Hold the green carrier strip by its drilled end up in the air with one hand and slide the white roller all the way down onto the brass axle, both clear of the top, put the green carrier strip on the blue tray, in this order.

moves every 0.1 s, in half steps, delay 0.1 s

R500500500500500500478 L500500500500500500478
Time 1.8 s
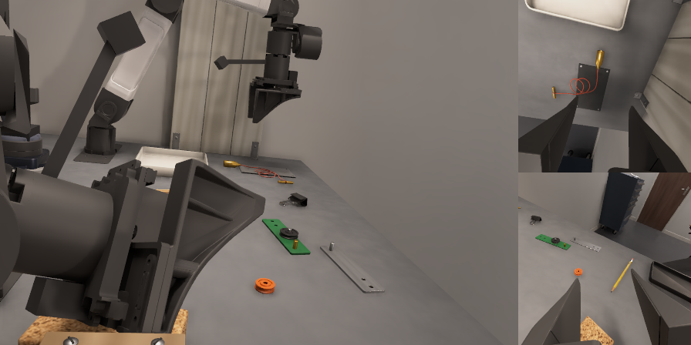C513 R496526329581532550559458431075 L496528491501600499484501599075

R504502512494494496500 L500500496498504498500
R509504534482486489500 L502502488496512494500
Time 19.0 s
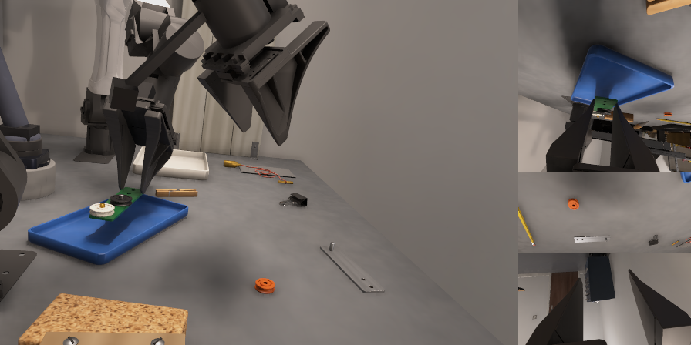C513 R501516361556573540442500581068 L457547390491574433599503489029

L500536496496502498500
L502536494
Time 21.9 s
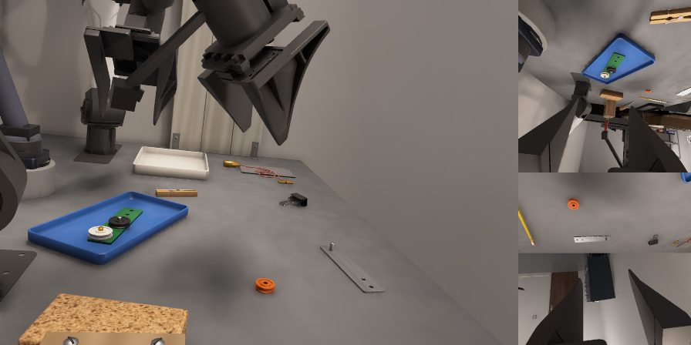C513 R501516361556573540442500581068 L450524404504571429600501507075

hold
hold
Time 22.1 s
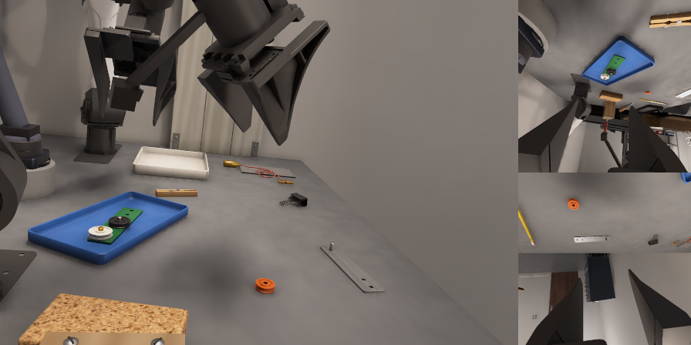C513 R501516361556573540442500581068 L450525405504571430600502508075

hold
hold
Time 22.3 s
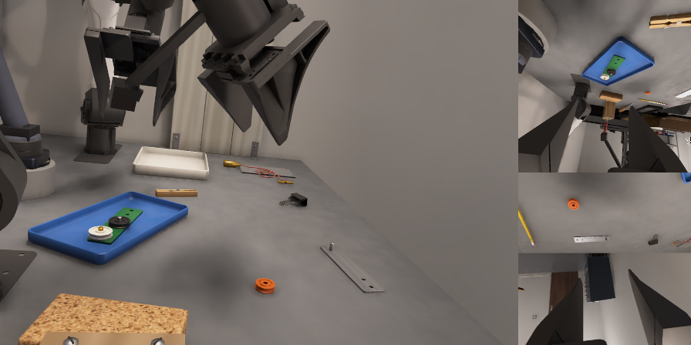C513 R501516361556573540442500581068 L450525405504571430600502508075

hold
hold
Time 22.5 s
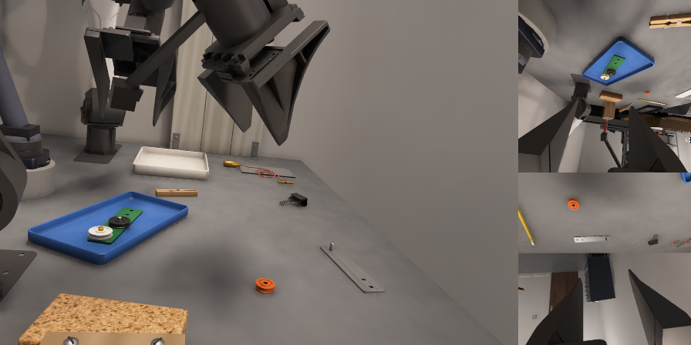C513 R501516361556573540442500581068 L450525405504571430600502508075

hold
hold
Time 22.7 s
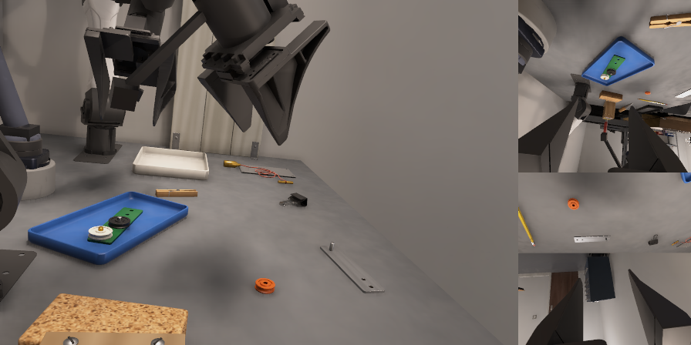C513 R501516361556573540442500581068 L450525405504571430600502508075

done
